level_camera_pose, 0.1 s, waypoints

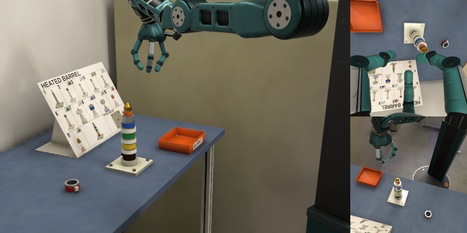R -89 315 1447, -12 99 -8, -80 -15 -58, 41, tips 0 -35 151, 22 13 149, -22 13 149. Base. Camera 652, 0 32 95, 100 0 0
R478579612488599492420485442041t500500500i500500500m500500500 B500500500

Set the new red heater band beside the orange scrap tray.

R463579602491599490445486417035t500504499i502501500m498501500
